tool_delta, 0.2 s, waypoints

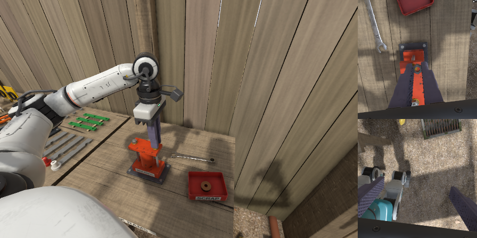R 354 185 -83, 0 100 0, 77 0 -64, 128. L -80 352 375, 1 100 -1, -24 0 -97, 16. Base. Camera 546, 0 56 83, 100 0 0

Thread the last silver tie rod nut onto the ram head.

R500500500 L491488502500500477484
